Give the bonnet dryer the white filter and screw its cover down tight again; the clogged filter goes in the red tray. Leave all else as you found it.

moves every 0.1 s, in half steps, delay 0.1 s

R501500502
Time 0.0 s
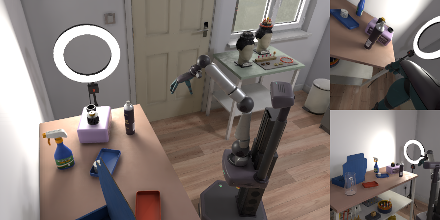C536 R533719596500600500400500505096t515488623i521606624m504606625r487607622l472604602e625720569

hold
Ri501500500r500489501l500498501
Ri502500500m501500500r500458494l502476507
R503498500i502500500m502500500r502437467l506446496
Rm502500500r503449447l507439468
Rr502477457l505461455
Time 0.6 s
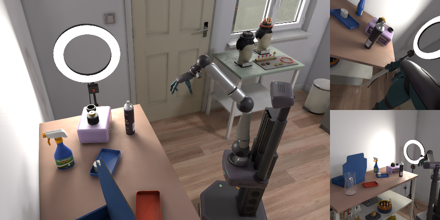C536 R533719596500600500400500505096t515488623i523605624m505606625r488563613l474577609e625720569

Rl501489465
Rr500500496l500500486
Rr500500498l501500497
R501498502r500500498l501500498
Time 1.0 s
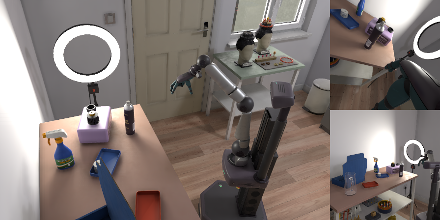C536 R533719596500600500400500505096t515488623i523606624m506606625r490540571l478538563e625720569

R501494502r500500498e500494500
R501486502r500500498l500500498e500486500
R503476500r500500498e502476499
R503466500l500500499e502466499
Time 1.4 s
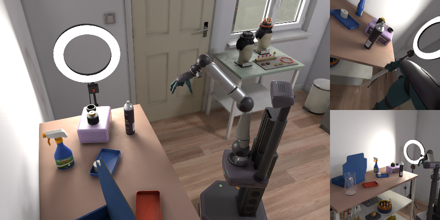C536 R533717596500600500400500505096t515488623i523606624m506606625r490539568l479538561e624719569

R503458500l500501499e502458499
R503450500r500501499e500450500
R501442502e498446501
R501434502e494444502
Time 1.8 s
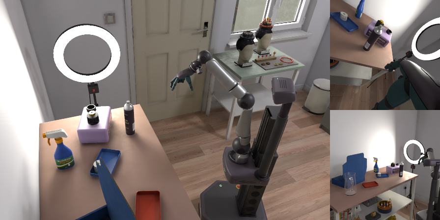C536 R533711596500600500400500505096t515488623i523606624m506606625r490540567l479539560e624713569

R501430502e490442503
R503432500e491442502
R503436500e496442501
R503440500e500442500
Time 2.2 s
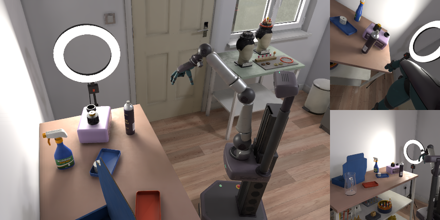C536 R533701596500600500400500505096t515488623i523606624m506606625r490540566l479539560e623704570

R503442500e502442499
R501442502e500442500
R503440500e500442500
R501442502e501442502
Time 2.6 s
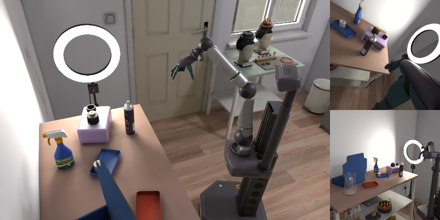C536 R533690596500600500400500505096t515488623i523606624m506606625r490540566l479539560e623693570

R503440500e500442500
R501442502e502442499
R504440502e500442500
R503442500e500442500
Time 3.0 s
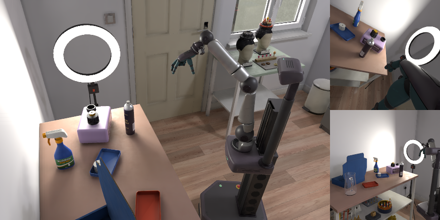C536 R533682596500600500400500505096t515488623i523606624m506606625r490540566l479539560e623687570

R503442500e500442500
R503442500e502442499
R501442502e503442500
R501440502e500442500
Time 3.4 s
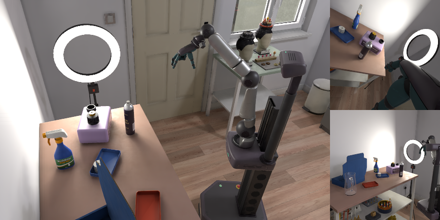C536 R533673596500600500400500505096t515488623i523606624m506606625r490540566l479539560e623678570

R501440502e500442500
R503442500e502442499
R503444500e503442500
R504440502e500442500
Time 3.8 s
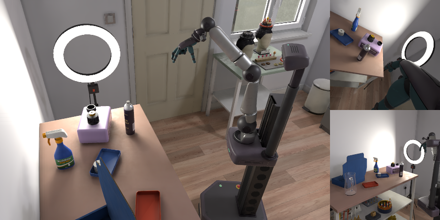C536 R533664596500600500400500505096t515488623i523606624m506606625r490540566l479539560e623668570

R504440502e500442500
R503442503e500442500
R501442502e500442500
R501440502e500442500
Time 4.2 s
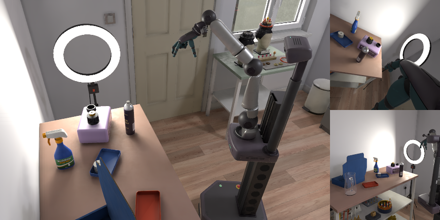C536 R533655596500600500400500505096t515488623i523606624m506606625r490540566l479539560e623659570

R503440500e502440499
R503438500e500440500
R503440500e500440500
R503440500e500442500
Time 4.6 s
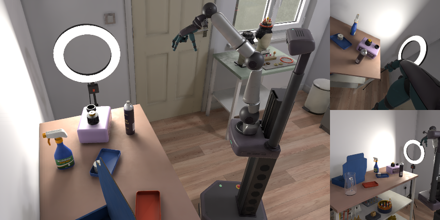C536 R533646596500600500400500505096t515488623i523606624m506606625r490540566l479539560e623650570

R503442500e502442499
R503442500e502442499
R503442500e503442500
R504440502e500442500
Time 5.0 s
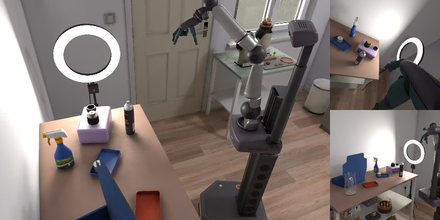C536 R533637596500600500400500505096t515488623i523606624m506606625r490540566l479539560e623641570

R503442503e500442500
R503442503e500442500
R501442502e500442500
R503444500e504442499
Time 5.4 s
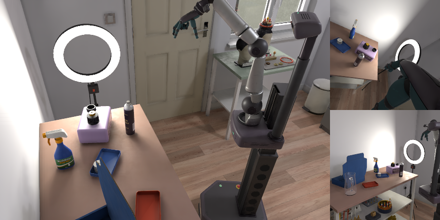C536 R533628596500600500400500505096t515488623i523606624m506606625r490540566l479539560e623632570

R503450500e509440498
R503458500e511446498
R503468500e509458498
R503478500e504474499
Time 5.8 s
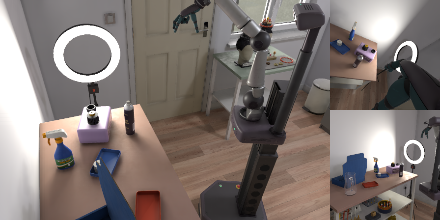C536 R533621596500600500400500505096t515488623i523606624m506606625r490540566l479539560e624623569

hold
hold
hold
hold
B502499502
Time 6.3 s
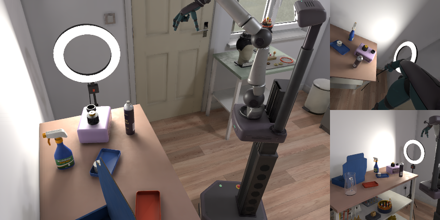C536 R533619596500600500400500505096t515488623i523606624m506606625r490540566l479539560e625620569

R503498503 B509497507
B519492515
B531488524
B541484533
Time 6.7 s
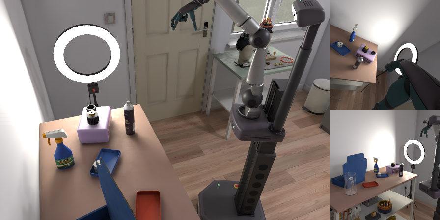C536 R529618595500600500400500502096t515488623i523606624m506606625r490540566l479539560e621620570

B550481540
B557479545
B562478549
B565477552
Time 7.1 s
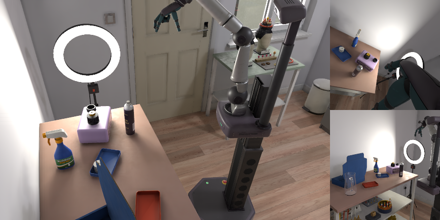C536 R504619590500600500400500491096t515488623i523606624m506606625r490540566l479539560e602620575

B567477553
B566477552
B562478549
B557479546
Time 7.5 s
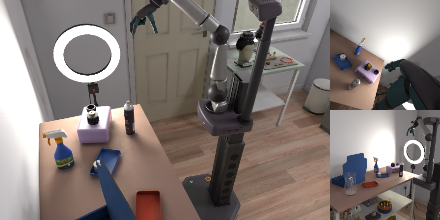C536 R475619578500600500403500476096t515488623i523606624m506606625r490540566l479539560e574620578

B550481540
B542484534
B532488526
B521492518
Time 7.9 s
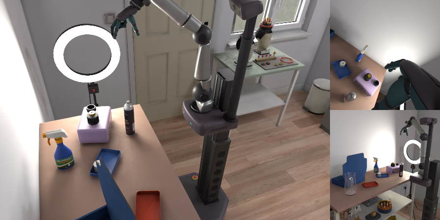C536 R455619567500600500406500465096t515488623i523606624m506606625r490540566l479539560e553620578

B510496508
hold
hold
hold
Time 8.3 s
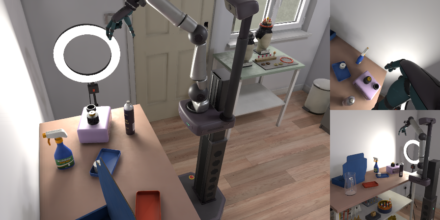C536 R452619564500600500407500463096t515488623i523606624m506606625r490540566l479539560e547620577

hold
hold
hold
hold
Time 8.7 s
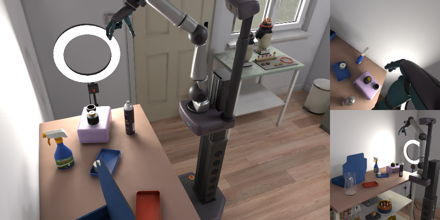C536 R452619564500600500407500463096t515488623i523606624m506606625r490540566l479539560e547620577

R504498502
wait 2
R486514502500516500500t500509501i500488501m500491500
R467536502500536500500t500512501i500485501m500488500
R443572498500558500500t500513501i501487500m500488500
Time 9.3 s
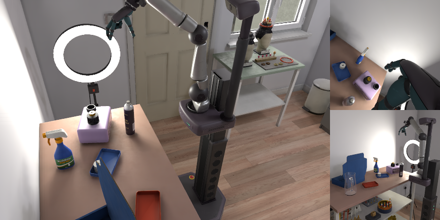C536 R452619564500600500407500464096t515490624i523602625m506604625r490540566l479539560e547620577

R425606496500572500500t500512500i501496500m500488500
R415630496501580502500t500506500i500495500m500495500
R411642497501584502500t500505500m500495500
R411648497501584502500t500504500i500497500m500498500l500500499
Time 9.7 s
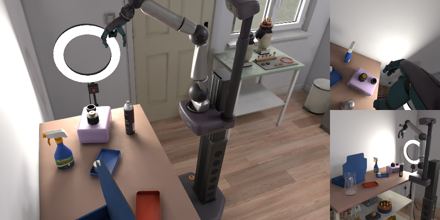C536 R441633564501600500400501498069t515505624i524589625m506589625r490540566l479539560e547620576

R412650496501584502500t500513500i500495500m500494499r500500497l500500498
R412650496501582502500t500504500i500498500m500498500r500500499l501500500
R414650495501582502500t500498500i500501500
R415652496500582503500t500494500i500502500r500500501l500500501
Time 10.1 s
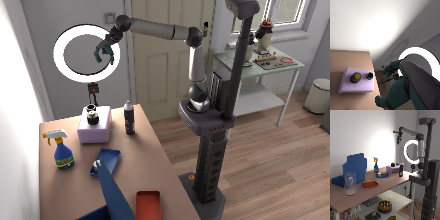C536 R427656563501600500409501542055t515514624i524584625m506585625r490540565l479539559e538621571

R416652498501582502500r500500501
R419652498501582502500t500498500
R422654498501584502500
R426656497501584502500
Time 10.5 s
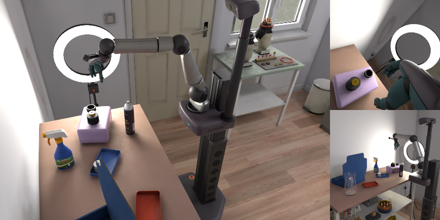C536 R414679562501600500435501576062t515508624i524586625m506586625r490540566l478539560e521629561

R431658499501586502500
R440656501501584502500
R452652502501580502500
R469630500498564501500
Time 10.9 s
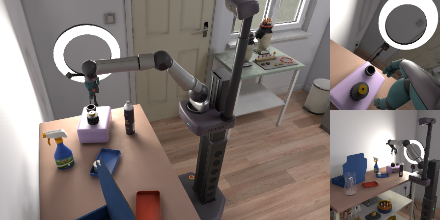C536 R402704561500600500476500597063t515508625i524586625m506586625r490540566l478539560e499647551

R483602502498548501500
R494562502498528501500
hold
hold
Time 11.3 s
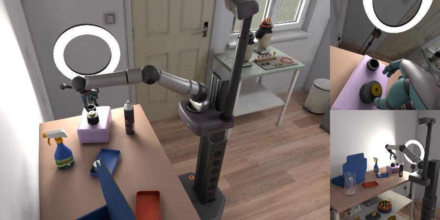C536 R398722561500600500506500600063t515508625i524586625m506586625r490540566l478539560e486663549

hold
R503500500
hold
R504500502500502500500t500505500i500495500m500495500
R507506502500512500500
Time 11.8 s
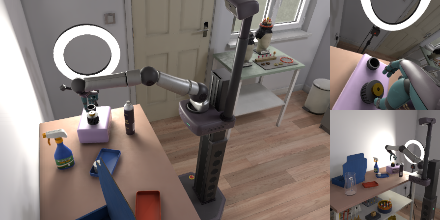C536 R398723561500600500508500600063t515508625i524586625m506586625r490540566l478539560e486665549

R513516502500526500500i500495500m500495500
R515528503500534500500t500500499i500499500m500499500
R515536503500536500500t500508499i500496500m500496499r500500499l501500499
R511538504500528500500t500502500i500498500m500498500r500501500l501500500
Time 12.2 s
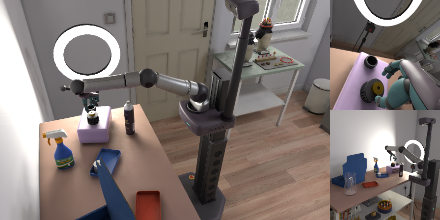C536 R399726561500600500521500598053t515512624i524580625m506580625r490540566l478539560e484668549

R507536505500520500500t500509499i500495499m500495499r500500499l500500499
R505534503499512498500t500498501i500501500m500501501r500500501l500500501
R504532502i500501500m500501500
R504524502
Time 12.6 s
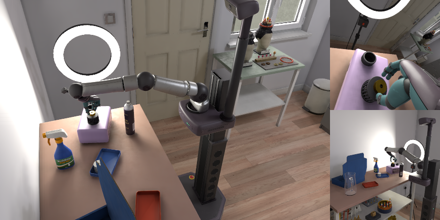C536 R400732561500600500532500595045t515517624i524578625m506578625r490540566l479539560e481673549

Rt500499500
hold
hold
hold
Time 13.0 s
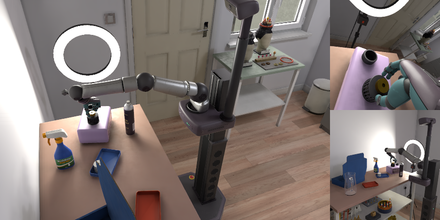C536 R400734561500600500532500595049t515515625i524579625m506579625r490540567l479539560e481674549

hold
hold
R503498503
R504496505
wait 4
R503502500501498502500t500505500i500495500m500495500
R503502500501496502500
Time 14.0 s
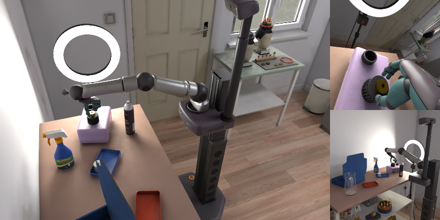C536 R400734562500600500532500595049t515515625i524579625m506579625r490540567l479539560e481673549

R503502500500494500500t500505500i500495500
R503500500500492500500t500505500i500495500m500496500
R501500502500492500500t500504500i500495500m500496500
R501498502500488500500t500504500i500495500m500496500
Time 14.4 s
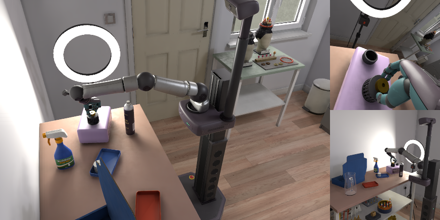C536 R400735561500600500530500596037t515521625i524572625m506573625r490540567l479539560e481672549

R504498502500478500500t500502500i500498500m500496500
R506498500500462500500t500500499i500501500m500496500
R506500500500430500500t500506499i500497500m500499500r500500499l500500499
R504498499500400500500t501517496i499491498m500495498r500500497l500500498
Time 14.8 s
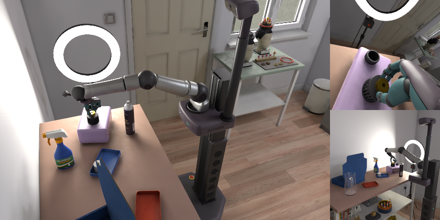C536 R400735561500600500520500598033t516522625i524570626m506569625r490540567l479539560e484669547

R503498500498376501500t501523494i499488497m500492497l501500497e583380513
R503496500500366500500t499523493m500490496r500500497
R501494502498360501500t497525492i499487496m500489496r500500497l501501497
R501494502501360502500t498527491i498486496m500488495r500500497
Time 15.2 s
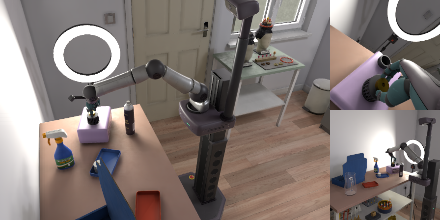C536 R400735561501600500463500593029t518525624i524569625m506569625r490540564l479539557e495652548

R501492502498360501500t499528490m500487495r500500497l500500498
R501490504498362501500r500500497l500500498
R500490506498368501500m500486495l500500498e505468672
R500490506498374504500r500501497l500501498
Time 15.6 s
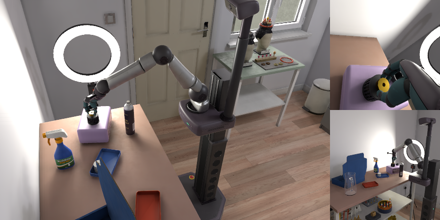C536 R400735561502600500410502543029t516525624i524569625m506569625r490540560l479540555e503639562

R498490507498378504500
R499490508497380503500
R499492508497378503500r500501499l500501498
R501494507496372501500
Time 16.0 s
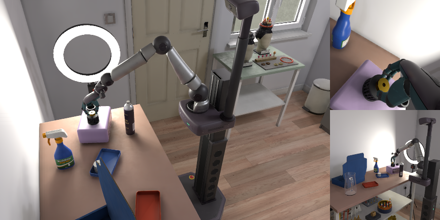C536 R400735561501600502403502477029t516525624i524568625m506569625r490541557l478541553e501640591

R501496507496366501500
R502496506494362500500r499501499
R502498506494360500500
R504498505494360500500
